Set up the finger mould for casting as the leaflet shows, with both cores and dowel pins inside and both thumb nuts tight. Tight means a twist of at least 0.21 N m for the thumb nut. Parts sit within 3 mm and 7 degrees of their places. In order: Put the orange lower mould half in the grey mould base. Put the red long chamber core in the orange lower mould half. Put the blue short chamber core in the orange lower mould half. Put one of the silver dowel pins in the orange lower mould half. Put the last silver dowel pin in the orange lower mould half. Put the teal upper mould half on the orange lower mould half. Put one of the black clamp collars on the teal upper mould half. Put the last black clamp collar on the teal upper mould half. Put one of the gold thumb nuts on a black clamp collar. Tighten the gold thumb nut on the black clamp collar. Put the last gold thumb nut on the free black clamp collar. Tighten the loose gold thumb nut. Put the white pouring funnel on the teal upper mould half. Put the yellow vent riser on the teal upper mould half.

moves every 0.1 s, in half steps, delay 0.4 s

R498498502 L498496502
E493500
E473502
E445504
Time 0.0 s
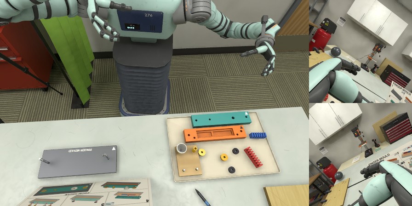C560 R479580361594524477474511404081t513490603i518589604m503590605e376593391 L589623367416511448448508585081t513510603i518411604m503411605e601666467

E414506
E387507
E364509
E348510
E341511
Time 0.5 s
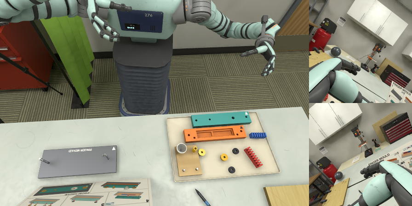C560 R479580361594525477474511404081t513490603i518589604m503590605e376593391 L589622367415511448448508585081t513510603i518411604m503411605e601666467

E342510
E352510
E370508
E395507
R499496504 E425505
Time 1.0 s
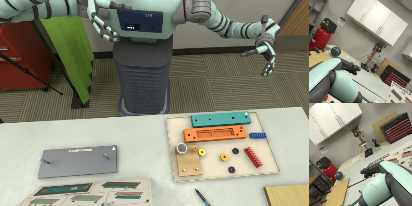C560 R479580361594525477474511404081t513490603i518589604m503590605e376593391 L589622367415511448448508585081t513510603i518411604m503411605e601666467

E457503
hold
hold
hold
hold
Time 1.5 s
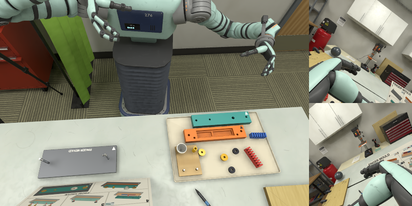C560 R479580361594525477474511404081t513490603i518589604m503590605e376593391 L589622367415511448448508585081t513510603i518411604m503411605e601666467

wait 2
R500496504 L500494504
R500482506498500500500e500488504 L500482506498500500500e511466519
R500464508e499470514 L500466506e520430533
R497450510e499458518 L500452506e522416531
R498446508e501456518 L500446506e523416523
R498450502e501458516 L498448502e521422517
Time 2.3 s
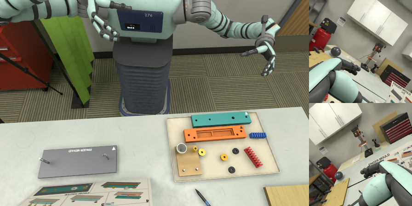C560 R479579361594525477474511404081t513490603i518589604m503590605e376592391 L589622367415511448448508585081t513510603i518411604m503411605e602663469

R498458496e501462514 L498456498e517430513
R498468494e499468514 L498466498e511440511
R498484494e497480510 L498482498e505458510
R498496498502500500500 L498496500502500500500
hold
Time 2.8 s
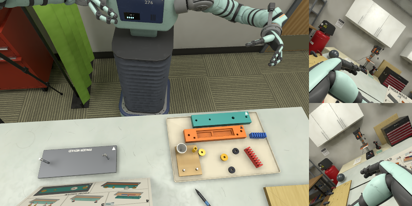C560 R480566363594524477474510404081t513490603i518589604m503590605e376580396 L589609368415511448449509585081t513510603i518411604m503411605e608641475

hold
hold
R498496504
R498498504
R500506502502500498500
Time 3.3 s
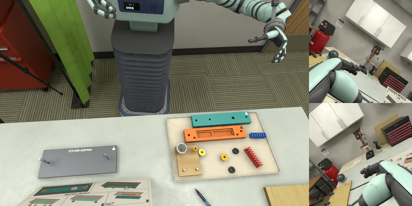C560 R479564361594525477474511404081t513490603i518589604m503590605e376577397 L589606367415511448449508585081t513510603i518411604m503411605e609635476

R502524496510498499500e503524488
R503546488518496497500e507542482
R505566484524496493500e505560480
R507582486531496492500e507574480
R509598491537494490500e511592483
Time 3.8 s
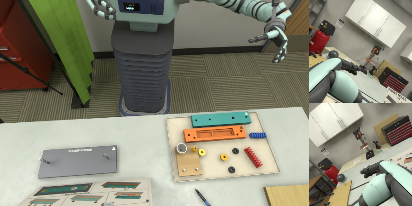C560 R480565361594525478474513404081t513490603i518589604m503590605e376580396 L589606367415511448449508585081t513510603i518411604m503411605e609635477

R508612496541494488500e511610491
R508622502545496485500e512626503
R507626510551498481500e515638519
R507628522553500477500e518646541
R504626532554502473500e520648563
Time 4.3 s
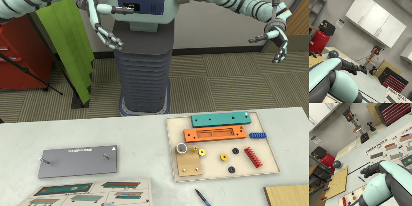C560 R482588357597522490481542411081t513490603i518589604m503590605e378603392 L589606367415511448449508585081t513510603i518411604m503411605e609635477

R502620540556504471500e527644584
R501614546556508471500e534634602
R499604548556512471500e539618619
R495596552554516471500e542602631
R493586552550518471500e546580637
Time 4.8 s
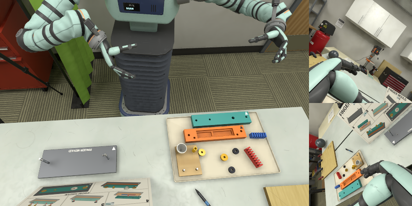C560 R484623363600503497496582443081t513490603i518589604m503590605e384643406 L589606367415511448449508585081t513510603i518411604m503411605e609635477

R493576552548520473500e550560635
R491566550544520477500e550540625
R489556543537520480500e549526615
R490546539531518484500e544514599
R490536533527516488500e537504580
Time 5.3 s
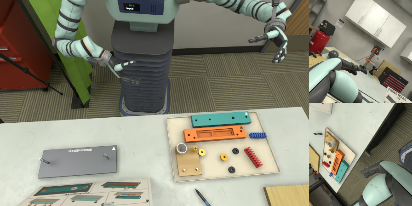C560 R483650375596480479518598489081t513490603i518589604m503590605e396668442 L589606367415511448449508585081t513510603i518411604m503411605e609635476

R492526526521512491500e530500562
R493516518514508493500e521498541
R495508510508504496500
R498500504
R498498502 L498496500
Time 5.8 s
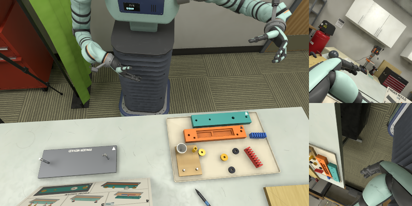C560 R481664385586475456535593515081t513490603i518589604m503590605e407672468 L589606367415511448449508585081t513510603i518411604m503411605e609635476

hold
hold
hold
hold
R498494502
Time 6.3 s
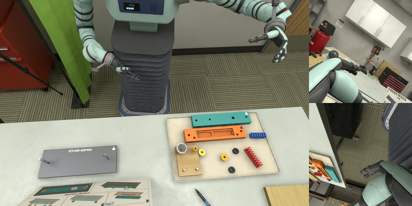C560 R480666387584475452537591519081t513490603i518589604m503590605e409672470 L589606367415511448449508585081t513510603i518411604m503411605e609635476

hold
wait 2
B503499495
B511497484
R496498498 B520493469
B529489454
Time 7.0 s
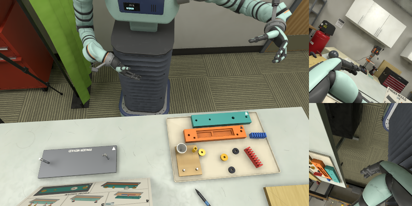C560 R480665387584475452537591519081t513490603i518589604m503590605e408672470 L589606367415511448449508585081t513510603i518411604m503411605e609635476

B537487443
B542485436
B544483432
B543483432
B540485437
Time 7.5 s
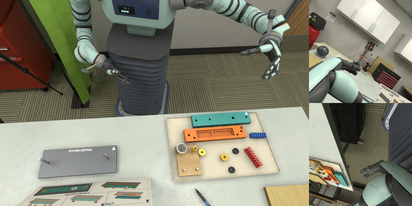C560 R464665377577475441539591513081t513490603i518589604m503590605e404672469 L570606343409511460461508592081t513510603i518411604m503411605e604635448

B535487446
B527490457
B518494471
B508497487
hold
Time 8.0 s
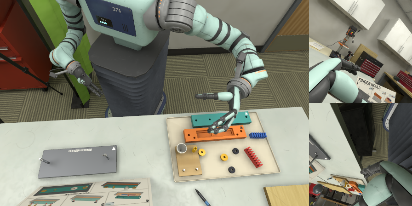C560 R432665364561476424542591504081t513490603i518589604m503590605e397672468 L526606305402511483484508598081t513510603i518411604m503411605e586635400

hold
R501498502500502500500
hold
hold
hold
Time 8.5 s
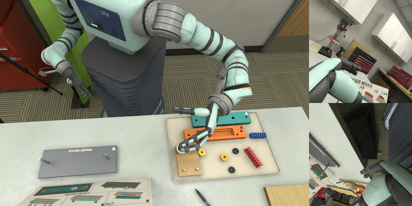C560 R426665363556475421541591501081t513490603i518589604m503590605e396672469 L517606300401511488489509599081t513510603i518411604m503411605e580635390

hold
hold
E504500
E517499
E539497
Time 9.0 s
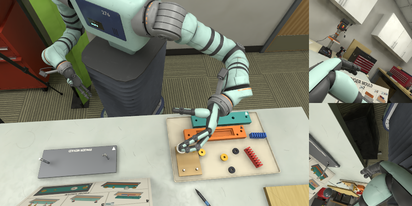C560 R426665363556475421542591501081t513490603i518589604m503590605e396672469 L516606299401511488489508599081t513510603i518411604m503411605e580635390

E565496
E592494
E616493
E636491
E652490
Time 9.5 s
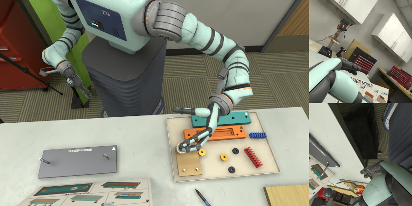C560 R426665363556475421542591501081t513490603i518589604m503590605e396672469 L517606299401511488489508599081t513510603i518411604m503411605e580635390

E664489
E671489
E674489
E670489
E662489
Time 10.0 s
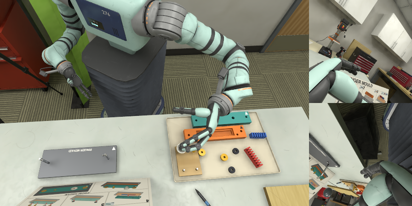C560 R426665363556476421542591501081t513490603i518589604m503590605e396672469 L517606299401511488489508599081t513510603i518411604m503411605e580635390

E649490
E631492
E609493
E584495
E557496
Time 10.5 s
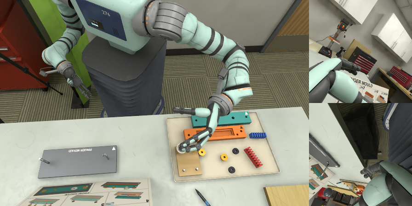C560 R426665363556476421542591501081t513490603i518589604m503590605e396672469 L517606299401511488489508599081t513510603i518411604m503411605e580635390

hold
hold
hold
hold
hold
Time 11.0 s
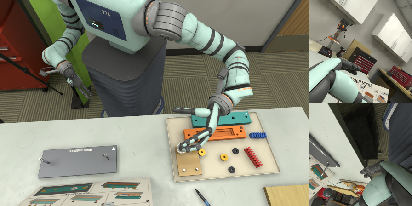C560 R426665363556476421542591501081t513490603i518589604m503590605e396672469 L517606299401511488489508599081t513510603i518411604m503411605e580635390

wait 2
L517494512501500496500t500496501i500504501m500504500
L538496524501500490500t500490501i500510501m500510500
L558510534503500486500t500495501i500505501m500502500
L571526541503500484500t500483503i500510502m500507501
L576538545503500478500t500497500i500502500m500503500
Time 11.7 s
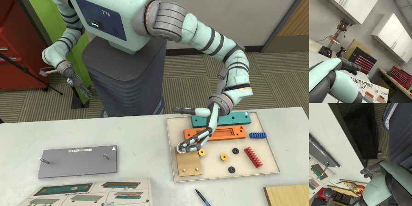C560 R426665363556476421542591501081t513490603i518589604m503590605e396672469 L518606300401512488489508599081t513510604i518412605m503411605e580635391

L578548545505502474500i500503499
L576556543507502473500m500504499
L575560540508500471500i500498500m500501500
L569566538506500468500t500485500i500509501m500507500
L564570536506500468500t500499500i500501500m500501500
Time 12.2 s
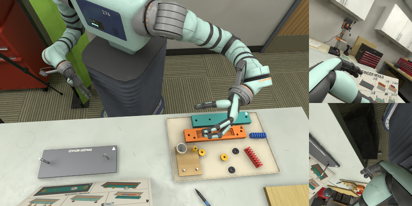C560 R426665363556475421542591501081t513490603i518589604m503590605e396672469 L538615310405530488490507599064t513498606i518422606m503420606e579634406

L561576533508500471500t500494500i500505500m500503500
L555580531508500471500t500507499i500496499m500498500
L546586526506500475500
L539590522505500479500e478530507
L532592519505500480500t500502500e474538502
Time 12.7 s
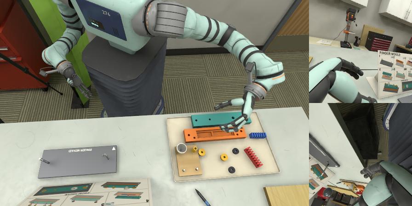C560 R426665363556475421542591501081t513490603i518589604m503590605e396672469 L557636320417555491491503600057t513494605i518425606m504424605e576633416

L523588514503500484500
L514578509502500488500
L507564504503500491500
L501548503503500492500
L499534502
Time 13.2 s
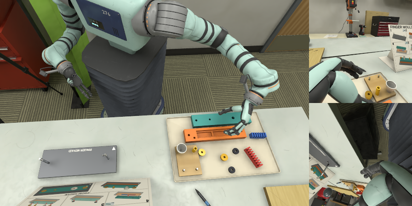C560 R426665363556475421541591501081t513490603i518589604m503590605e396671469 L568662326428569493491501600063t513499604i518423605m503423605e570641418

L499516502
hold
hold
hold
hold
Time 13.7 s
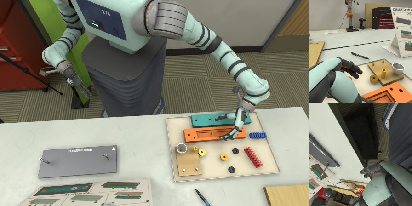C560 R426665363556475421542591501081t513490603i518589604m503590605e396671469 L570675326432573494491500600063t513499605i518423605m503423605e566646417

hold
L497494501
L497492501
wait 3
L504518501499500510500
L508540503498500518500
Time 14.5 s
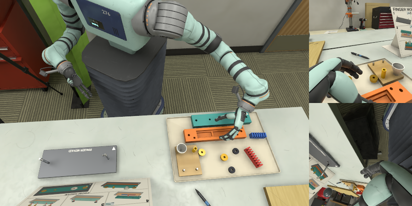C560 R426665363556475421542591501081t513490603i518589604m503590605e396671469 L569674326432573494491500600063t513499605i518423605m503423605e566646417

L508548503499500523500
L508546503499500523500
L506536502
L500524500
L497516501500500500500e491514490
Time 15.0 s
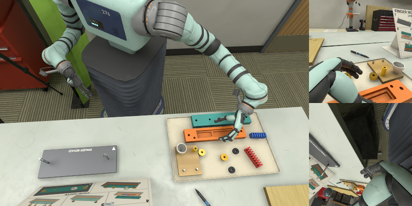C560 R426665363556475421542591501081t513490603i518589604m503590605e396671469 L571682327424564493492500600063t513499605i518423605m503423605e565649414

L499512502
L500508500
L498504499
hold
L500498500t499501500
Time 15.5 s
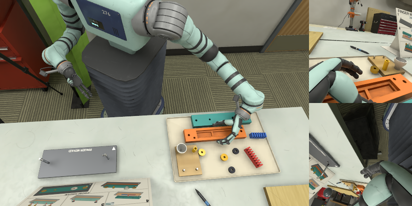C560 R426665363556475421542591501081t513490603i518589604m503590605e396672469 L571689327420559493491500600063t513499605i518423605m503423605e563653410

L499496496
L498496493
L500496494
L500498494t498499500
L499498496t498498500
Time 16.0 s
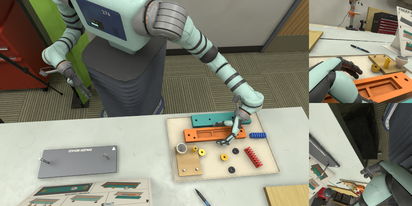C560 R426665363556475421542591501081t513490603i518589604m503590605e396672469 L571690326420560493492500600064t513499605i518423605m503423605e563654409

hold
L499494504
L498492506t498497500
hold
L499496504t500499500
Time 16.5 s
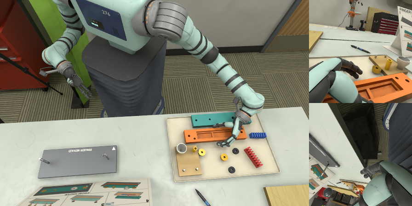C560 R426665363556475421542591501081t513490603i518589604m503590605e396672469 L572690325420560493492500600065t513500604i518423605m503423605e563654408

Lt501500500
hold
hold
L497500501
L497502503
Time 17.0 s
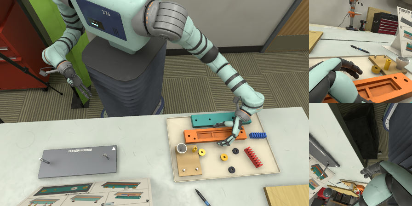C560 R426665363556475421542591501081t513490603i518589604m503590605e396672469 L572690326420560493491500600063t512498604i518423605m503423605e563653409

L499504504
L499506502
L498506499
L499504497
L499502497
L499502497
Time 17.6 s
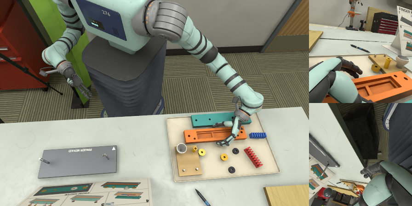C560 R426665363556475421542591501081t513490603i518589604m503590605e396672469 L571691326420560493491500600063t512498605i518423605m503423605e562654409

hold
hold
Li500503500m500503500
Li500506500m500505500
hold
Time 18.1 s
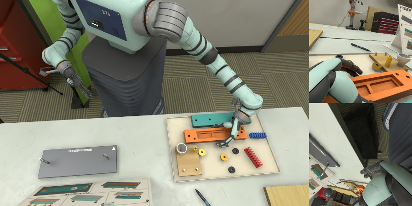C560 R426665363556475421542591501081t513490603i518589604m503590605e396672469 L571693325420560493492500600064t513499604i518423605m503423605e562654408

Li500506500m500505500
Li500506500m500505500
Li500505500m500505500
Li500505500m500505500
Li500505500m500505500
Li500499500m500505500
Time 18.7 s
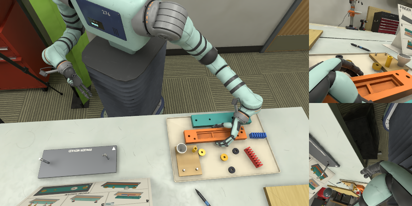C560 R426665363556475421542591501081t513490603i518589604m503590605e396672469 L571693325420560493491500600057t513499604i518431605m504429605e562654408

Lt500493501i500503500m500501500
Lt501481500i500509499m500504499
Lt501471498i499516497m500507498
Lt501470496i499517496m500509497
L498490499t501470496i499518496m500510497
L498484499
L499470502
L499456502t503471496
